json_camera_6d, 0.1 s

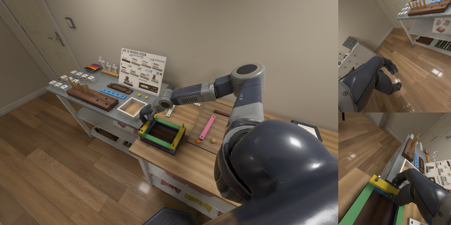R -120 57 723, -2 70 72, -90 -33 30, 18, tips 15 30 124, 24 63 125, 5 63 125, -10 43 56, -22 42 50. L -538 292 274, 0 69 72, 70 52 -49, 32, tips 15 -23 124, 23 -70 125, 7 -70 125, -10 -40 66, -22 -39 59. Base. Head -34 46. Camera 652, 0 -69 -72
{"right": {"position": [-0.120, 0.057, 0.723], "rotation": [-0.444, 0.637, -0.630, -0.896, -0.330, 0.298], "gripper": 0.018, "thumb": [0.015, 0.030, 0.124], "index": [0.024, 0.063, 0.125], "middle": [0.005, 0.063, 0.125], "ring": [-0.010, 0.043, 0.056], "little": [-0.022, 0.042, 0.050]}, "left": {"position": [-0.538, 0.292, 0.274], "rotation": [0.716, -0.503, 0.483, 0.698, 0.518, -0.495], "gripper": 0.032, "thumb": [0.015, -0.023, 0.124], "index": [0.023, -0.070, 0.125], "middle": [0.007, -0.070, 0.125], "ring": [-0.010, -0.040, 0.066], "little": [-0.022, -0.039, 0.059]}, "base": [0.000, 0.000, 0.000], "head": [-0.600, 0.804]}

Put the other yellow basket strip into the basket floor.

{"right": {"position": [-0.120, 0.066, 0.732], "rotation": [-0.443, 0.638, -0.629, -0.896, -0.330, 0.296], "gripper": 0.003, "thumb": [0.017, 0.059, 0.113], "index": [0.021, 0.046, 0.119], "middle": [0.005, 0.049, 0.118], "ring": [-0.011, 0.043, 0.056], "little": [-0.021, 0.041, 0.051]}, "left": {"position": [-0.538, 0.292, 0.274], "rotation": [0.716, -0.503, 0.484, 0.698, 0.518, -0.495], "gripper": 0.032, "thumb": [0.015, -0.023, 0.124], "index": [0.023, -0.070, 0.125], "middle": [0.006, -0.071, 0.125], "ring": [-0.010, -0.040, 0.066], "little": [-0.021, -0.039, 0.058]}, "base": [0.000, 0.000, 0.000], "head": [-0.599, 0.804]}
